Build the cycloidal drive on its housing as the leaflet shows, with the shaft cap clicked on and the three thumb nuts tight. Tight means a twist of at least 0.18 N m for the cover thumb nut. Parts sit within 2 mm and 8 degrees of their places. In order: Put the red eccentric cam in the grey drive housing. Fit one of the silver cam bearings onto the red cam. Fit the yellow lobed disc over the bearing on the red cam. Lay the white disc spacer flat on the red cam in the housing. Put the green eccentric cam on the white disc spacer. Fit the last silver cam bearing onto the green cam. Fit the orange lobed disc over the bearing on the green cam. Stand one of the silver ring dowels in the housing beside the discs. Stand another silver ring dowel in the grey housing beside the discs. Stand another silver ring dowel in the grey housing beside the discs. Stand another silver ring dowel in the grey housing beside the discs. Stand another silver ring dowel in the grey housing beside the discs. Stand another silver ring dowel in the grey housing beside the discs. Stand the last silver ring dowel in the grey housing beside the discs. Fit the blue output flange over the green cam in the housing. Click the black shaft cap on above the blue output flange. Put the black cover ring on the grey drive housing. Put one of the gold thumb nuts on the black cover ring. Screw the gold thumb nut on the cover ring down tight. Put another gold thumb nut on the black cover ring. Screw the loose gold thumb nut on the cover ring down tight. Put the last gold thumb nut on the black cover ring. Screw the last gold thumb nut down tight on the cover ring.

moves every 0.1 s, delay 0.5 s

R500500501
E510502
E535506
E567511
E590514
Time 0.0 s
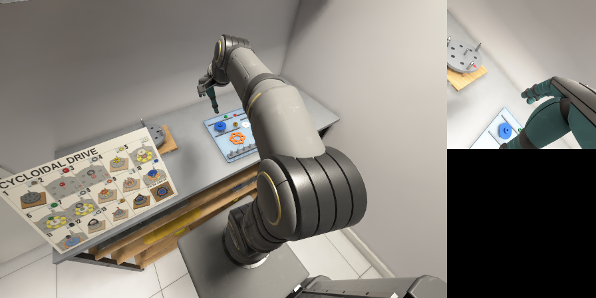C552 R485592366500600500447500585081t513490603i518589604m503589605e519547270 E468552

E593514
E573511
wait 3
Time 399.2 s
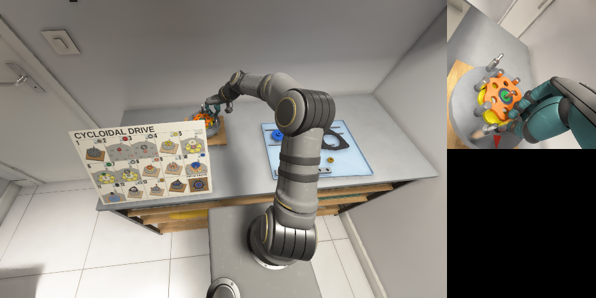C557 R491642388498600501409498542003t513530604i520544605m505548605e541564312 E494557

R501507500t501507498i500497499
R501505500
Rt501508497
Ri499496499
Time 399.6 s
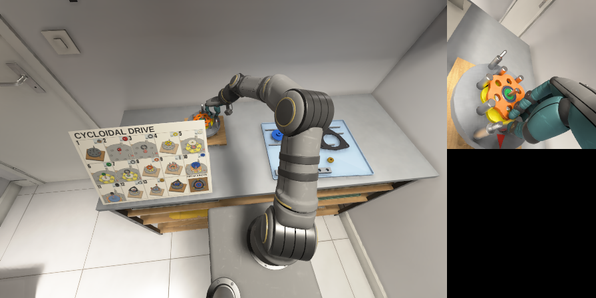C557 R490645388498600501409497542004t512530604i519544604m505548605e541565312 E494557

hold
hold
Rt500504499i499498499m500497499
Rt500501500i500500499m500499500
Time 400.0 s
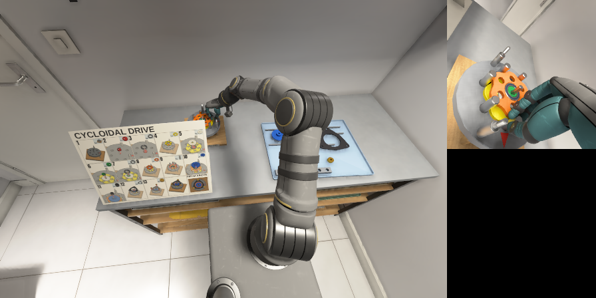C557 R491647388498600501409497542004t512530604i520544605m505548605e542566313 E494557

R501500500t500499500i500501500m500501500
Rt500499500i500502500m500502500
Rt500498500i500503500m500503500
Rt500497500i500503500m500503500
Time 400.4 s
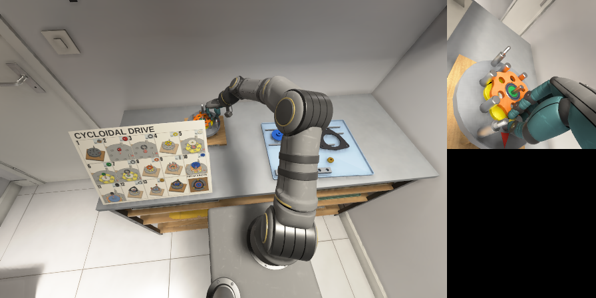C557 R491647388498600501409497542003t512531604i520544605m505549605e542566313 E494557

Rt500495500i501510500m500505500
Ri501511500m500503500
Ri500510500
Ri499503501m501500500
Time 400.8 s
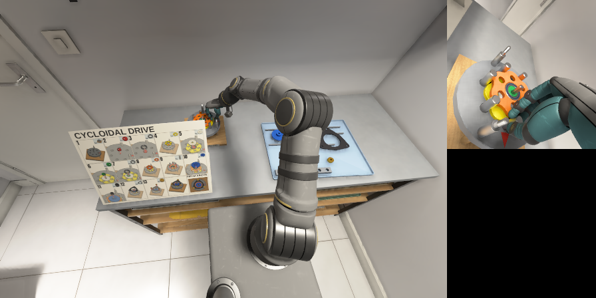C557 R491647388498600501409497542007t512529604i520545605m505551605e542566313 E494557

R500496500i499499501
R500490500
R506484499500501500500
R517481498500505500500
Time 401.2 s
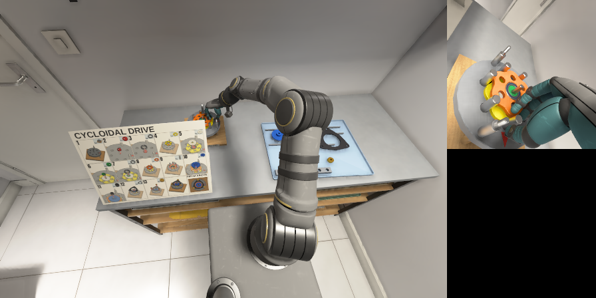C557 R491647388498600501409497542018t512524604i521555605m505555605e542566313 E494557

R533485496500510500500
R549495495499515500500
R560505494499518500500
R565511493499520499500
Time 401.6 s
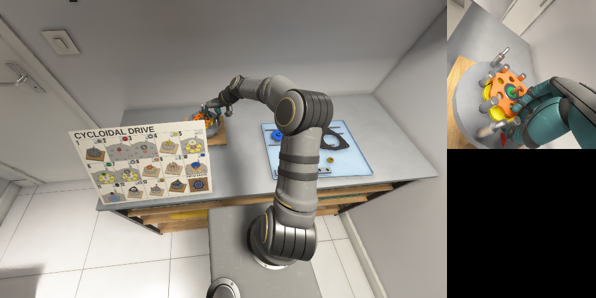C557 R491646388498600501409497542019t512524604i520555606m506555605e542566313 E494557

R567513492499520499500
R567514492499520499500
R567514492499520499500
R567514492499521499500
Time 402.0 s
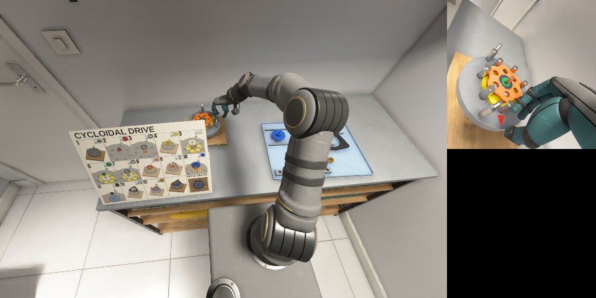C557 R501642387498600502414497552019t512524604i520555606m506555605e544561308 E494557

R567514492499521499500
R567514492500521499500
R565514493500520500500
R562513493500519500500
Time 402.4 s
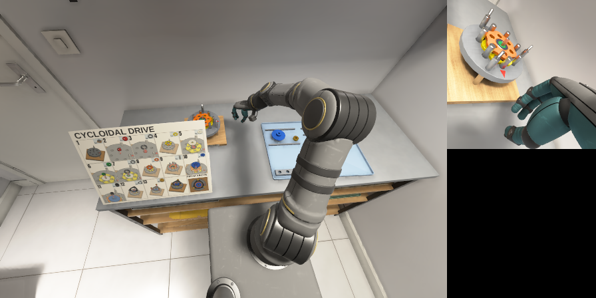C557 R522646384499600501428498569019t512524604i520555606m506555605e551558302 E494557

R555512494499517500500
R547510495499514499500
R537508496499511499500
R526505497500508499500
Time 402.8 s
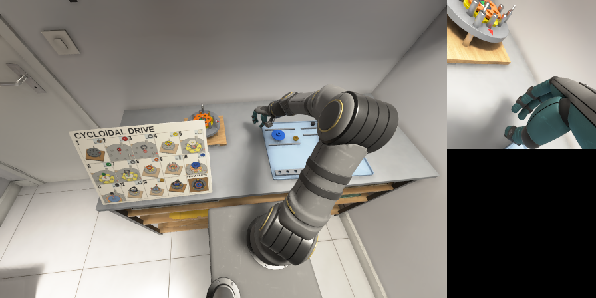C557 R544651381500600501446499584019t512524604i520555606m506555605e556557299 E494557

R517503498500505500500
R509501499500503500500
hold
hold
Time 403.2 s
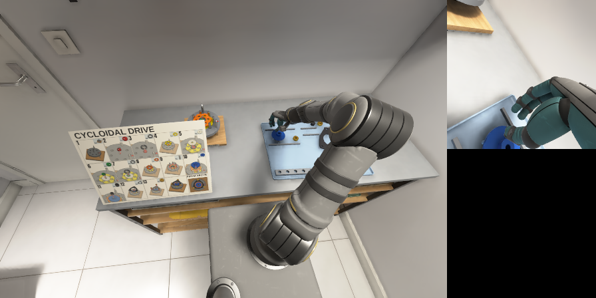C557 R561655379500600500463500593019t512524604i520555606m506555605e561558297 E494557

hold
hold
hold
R499500500
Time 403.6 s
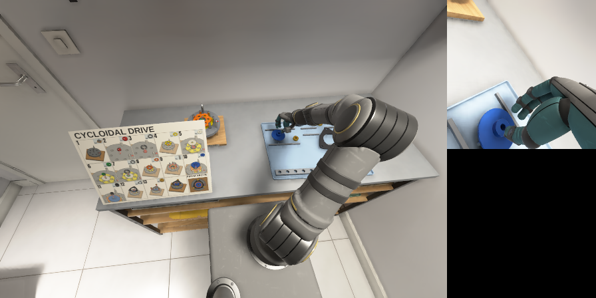C557 R567656379500600500468500595019t512524604i520555606m506555605e563559296 E494557

hold
R499500501
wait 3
R500500500t501498500i500502500m500503500
Rt501492500i500508500m500508500
Ri500507500
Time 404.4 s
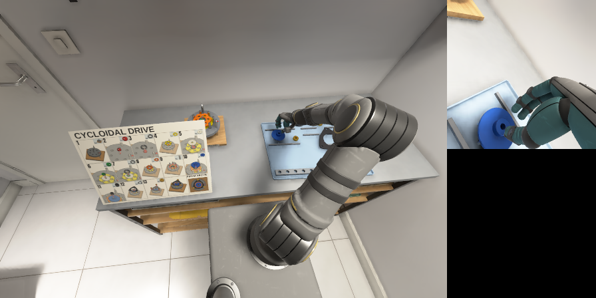C557 R567656379500600500469500595019t512524604i520555606m506555605e563559296 E494557

hold
Rt500498500
hold
hold
R500504500
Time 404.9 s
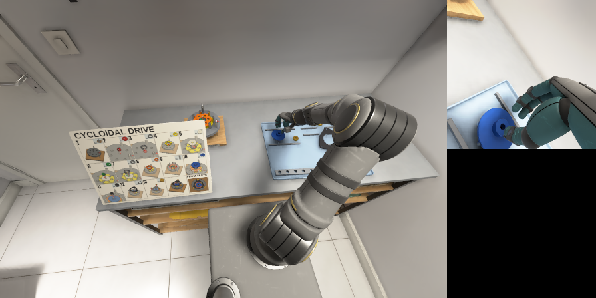C557 R567656379500600500469500595024t513522604i520557606m506558605e563559297 E494557

R500509500
R501515500500501500500
R501517501
R501517501
R500515501
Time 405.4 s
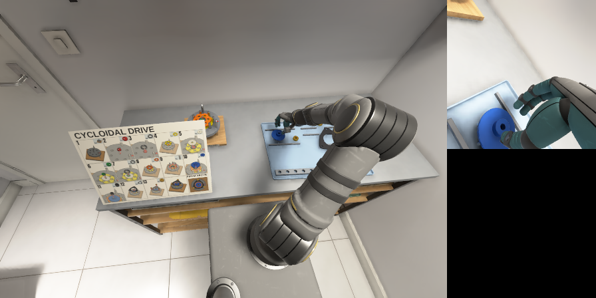C557 R567656379500600500469500595034t513516604i520562606m506563605e563559297 E494557

R500511500
R500508500
hold
hold
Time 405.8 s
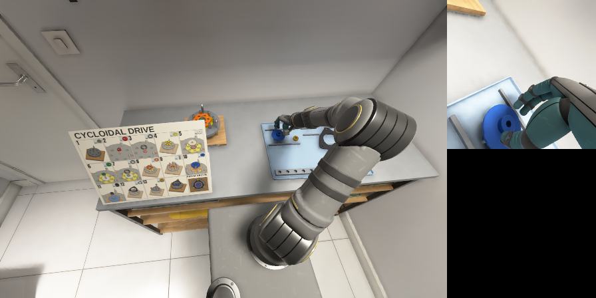C557 R567660379500600500469500595034t513516604i520562606m506563605e565560298 E494557

R500501500
hold
hold
Rt500505500i500495500m500495500
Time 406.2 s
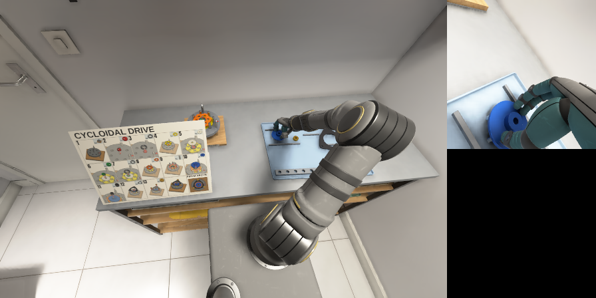C557 R567664379500600500469500595034t513516604i520562606m506563605e568563299 E494557

hold
Rt500505500i500494500m500495500
Rt500504500i500494500m500495500
Rt500499500i500494500m500495500
Ri500493500m500495500
Ri500493500m500495500
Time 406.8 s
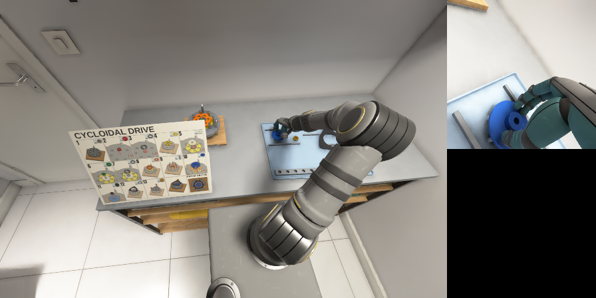C557 R567664379500600500469500595030t513518604i520561606m506560605e568563299 E494557

Ri500493499m500495500
R500501500i500493499m500499500
R500500500
R499496500t500508499i499497499m499497499
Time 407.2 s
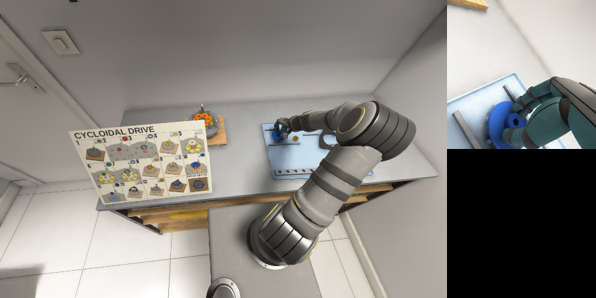C557 R567664379500600500469500595023t513520605i520555606m506554605e568563299 E494557

R497490501t501515497i498496498m499494497
R489482503500497500500
R475477507500493500500i499494498m500494498
R460473511500489500500i499493498
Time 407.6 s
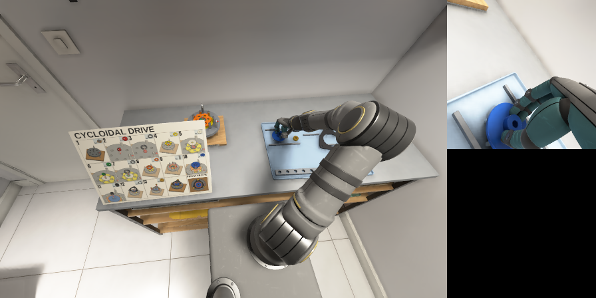C557 R567664379500600500469500595020t513517605i521548606m506551605e568563299 E494557

R447471515500485500500
R440469517500483500500
R437468517500482500500
R436468517500482500500
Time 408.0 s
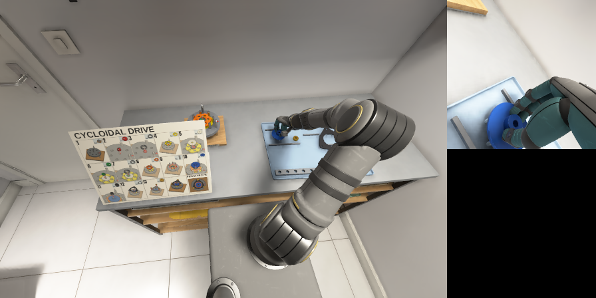C557 R565661379500600500468500595018t513520604i520549605m505550605e566562298 E494557

R436467517500482500500
R436468517500483500500
R436468516500483500500
R434471514499484501500
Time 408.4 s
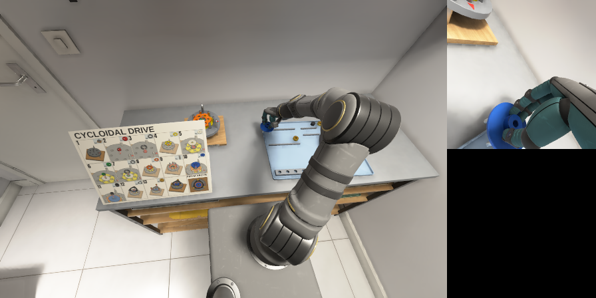C557 R549651384500600500453500588017t513520604i520548606m505550606e558558299 E494557

R432474510500485501500
R430479504500488501500
R429483498500491500500
R431489492500494500500
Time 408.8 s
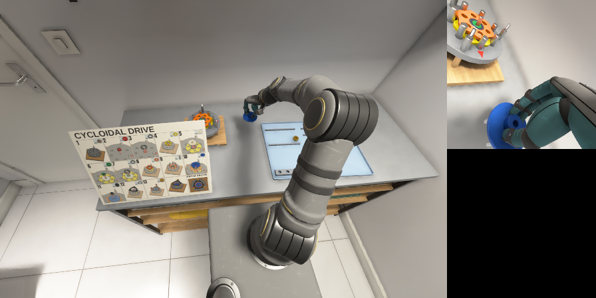C557 R528641389500600500437500577017t513520604i520548606m505550606e550557302 E494557

R435494488
R442498487
R452502487
R466506490
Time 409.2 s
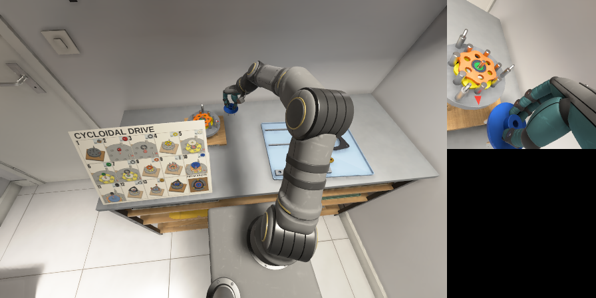C557 R506633392500600500425500566017t513520604i520548606m505550606e544559305 E494557

R481510494
R492510497
R498507500
R500503500
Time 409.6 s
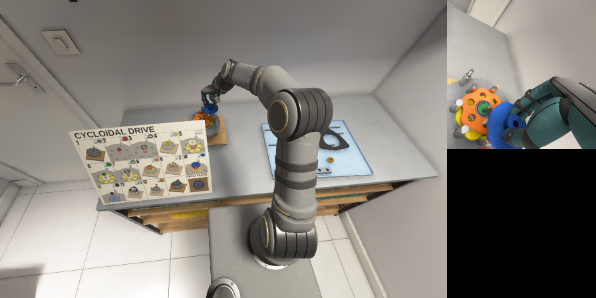C557 R486631389500600499423501563017t513520604i520548606m505550606e535559306 E494557

hold
hold
hold
hold
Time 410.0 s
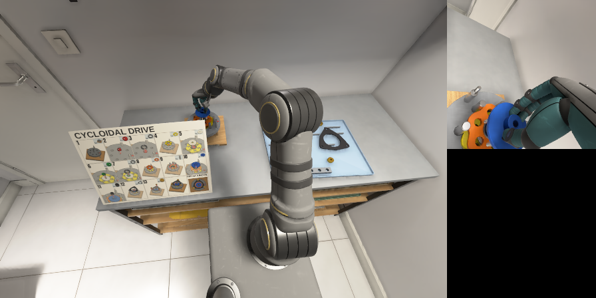C557 R479634387500600499423501563017t513520604i520548606m505550606e532560306 E494557

hold
R502499500
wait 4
R500502501
R500504501501500500500
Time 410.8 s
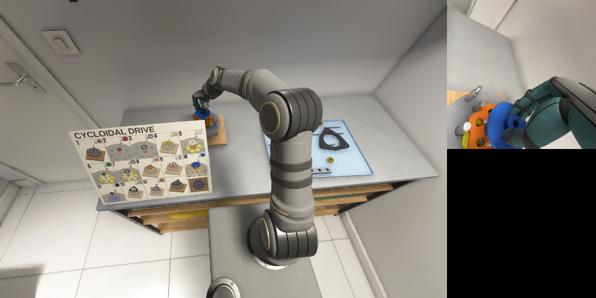C557 R479635387500600500423500563017t513520604i520548606m505550606e532560306 E494557

R500506501m500493497
R500507500502501500500
R500507500
R499508500
R499507501501500501500
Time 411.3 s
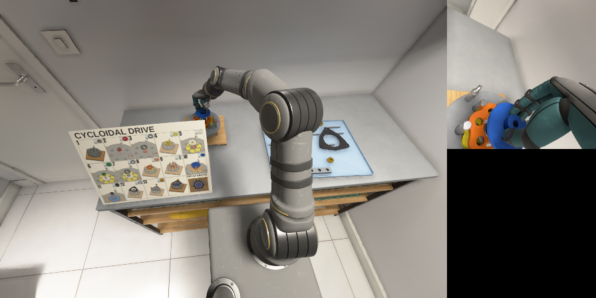C557 R479635387500600500423500563017t513520604i520548606m505550606e532560306 E494557

R500507501501500501500
R500507500
R500507500
R500507500
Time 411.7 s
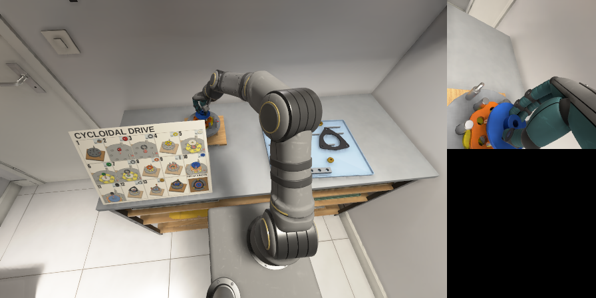C557 R478637387500600501423499564017t513520604i520548606m506550606e532560307 E494557

R500507500
R501507500
R501508500t502514497
R501508500
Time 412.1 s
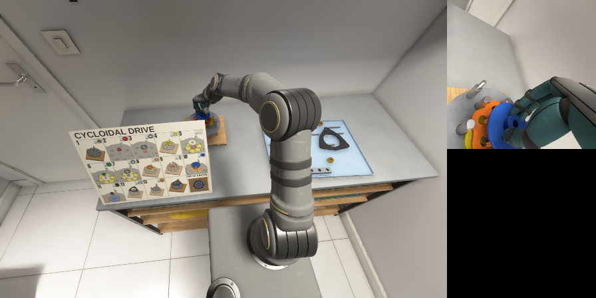C557 R478640387499600502423498564017t513520604i520548606m506550606e532561308 E494557

R501508500m499492497
R501507500m499492496
R500506500
R500505500
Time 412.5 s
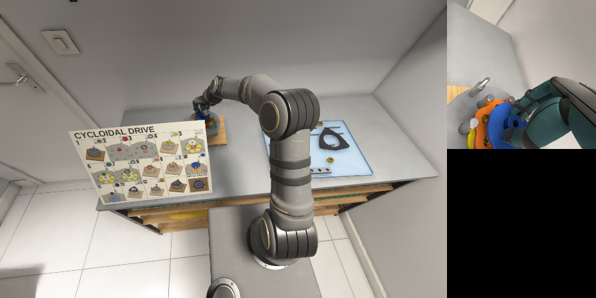C557 R478642387499600502423498564017t513520604i520548606m506550605e532561308 E494557

hold
Rt501515496
hold
Ri498493497
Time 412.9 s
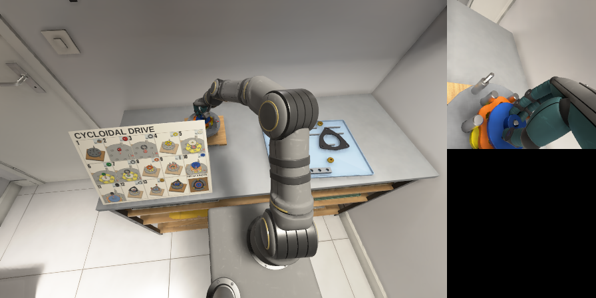C557 R478645388499600502423498564017t513520604i520548606m505550605e532562310 E494557

Rt501516496
hold
R501500500t500508498i500496499m500496498
Rt501500500i501500500m500499500
Rt500499500i500501500m500501500
Rt500498500i499502500m500501500
Rt500498500i499502500m500502500
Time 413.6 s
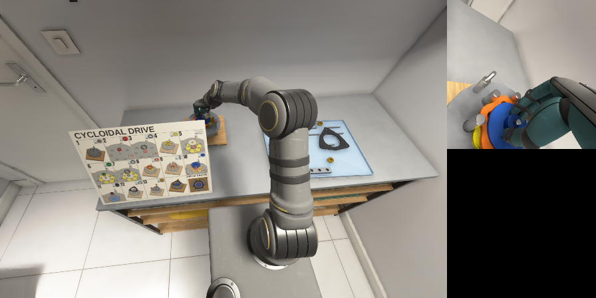C557 R478646388499600502423498564017t513520604i520548605m505550605e532563310 E494557

Rt500497500i500503500m500503500
Rt500493500i500512500m500511500
Ri500513500m500509500
Rt499494500
Rt499496500i500505499
R501498500i500500499
R501493500t499504500i500498500
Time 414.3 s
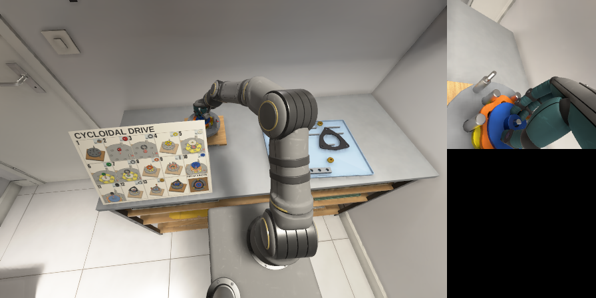C557 R478646388499600502423498564022t513517604i520551606m505553606e532563310 E494557

R502485500t500510499i500497500m500497499
R505477500t501520497i499493499m500492497
R510475501t502527493i499488498m500488496
R515479502499500499500t500497501i500501501m500503501
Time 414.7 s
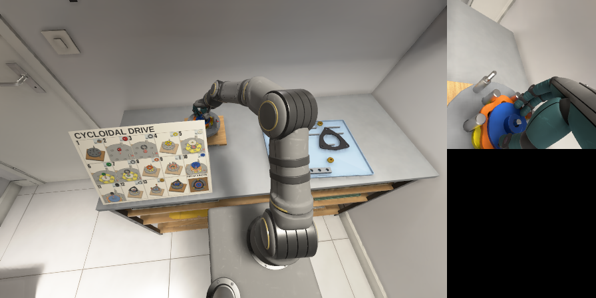C557 R478646388499600502423498564039t513511604i520564605m505562606e532563310 E494557

R517486503498500499500i501505501
R516492502
R511496501
hold
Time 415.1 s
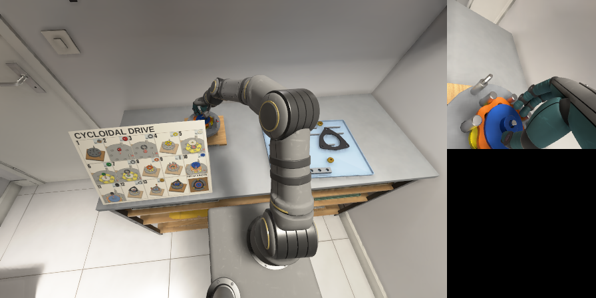C557 R478642387499600502423498564028t513520604i520560605m505559604e532562309 E494557

hold
hold
hold
hold
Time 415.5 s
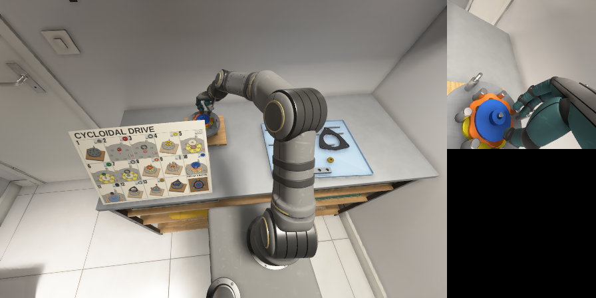C557 R483637388500600501423499564029t513519604i520560605m505561605e534560307 E494557

Rt500497500i499504501m500497498
Rt500489501i497513502m499485489
Rt500480500i495522500m499477474
Rt500477499i495521498m500479466
Rt500482498i495515497m501489472
hold
Rm500499493
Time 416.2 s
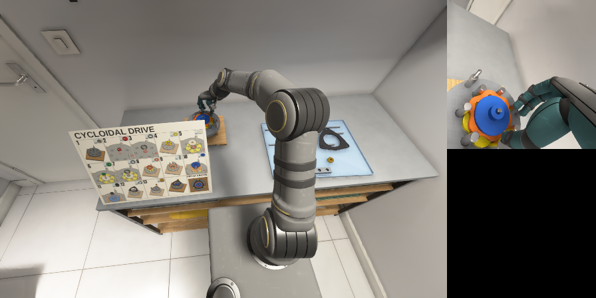C557 R484636388500600501423500564033t513516605i520562605m505561605e535560307 E494557

Rm500500496
R502499500t500506501i500498501m500501497
R506498501500502500500t500512501i500492501m500501498
R511497501500505500500t500515501i500489501
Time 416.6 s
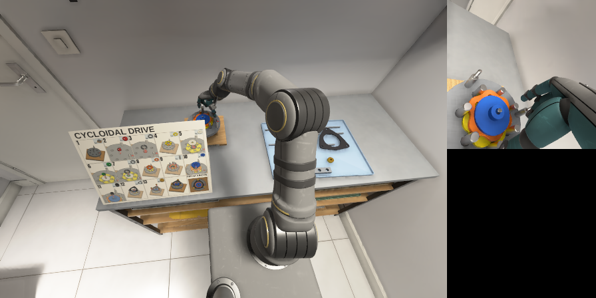C557 R484636388500600501423500564056t512493604i514586605m505536571e535560307 E494557

R522500502500510500500t500513500i500489500
R533503503500515500500t500512500i500488500
R545507504499519500500t500513500i500487500
R552509505500522500500t500515500i500487500
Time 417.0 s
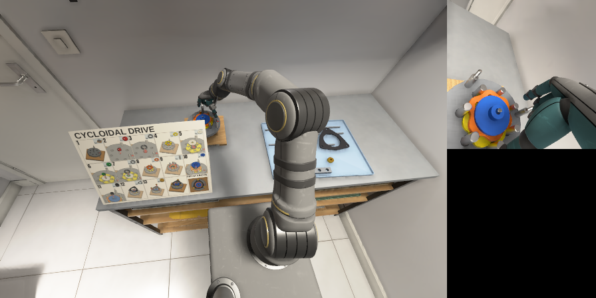C557 R484636388500600501423500564059t512491604i513588604m505536564e535560307 E494557

R555510505500524500500t500511500i500488500
R556511505500525500500t500500499i500497500
R556510505500525500500t501508498i501489498m500500498
R556510505500525500500t500502500i500497500m500500499
